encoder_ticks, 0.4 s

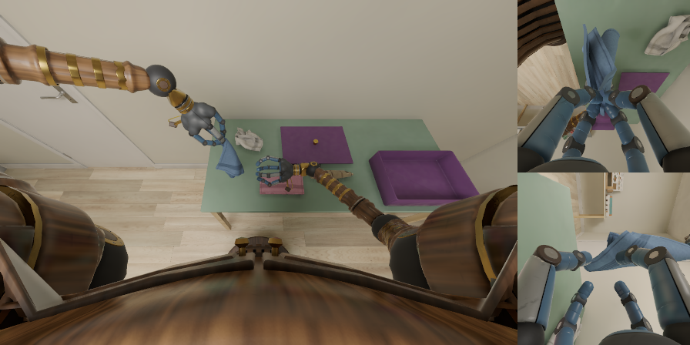R joints 71 35 -110 80 130 -60 -65, 538 -4 966, 0 100 -9, 71 6 70, 60, tips 0 -39 179, 40 0 179, 0 40 179, -40 0 179. L joints 58 107 -111 124 111 -42 -83, 559 161 1216, 0 -42 -91, 70 65 -30, 5, tips 0 12 176, 12 -1 176, 4 -12 177, -10 2 175. Torso joints 561. Base. Head 0 62. Camera 101 1 1786, 47 0 -89, 0 -100 0
2851,2443,795,2961,3529,1369,1312,60,0,-39,179,40,0,179,0,40,179,-40,0,179,2708,3266,787,3455,3309,1565,1099,5,0,12,176,12,-1,176,4,-12,177,-10,2,175,561,0,0,2048,2048,2754

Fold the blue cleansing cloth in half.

2851,2443,795,2960,3530,1369,1312,60,0,-39,179,39,0,179,0,39,179,-39,0,178,2708,3266,787,3455,3310,1564,1099,0,0,-1,167,-11,0,161,0,11,161,11,0,161,561,0,0,2048,2049,2754
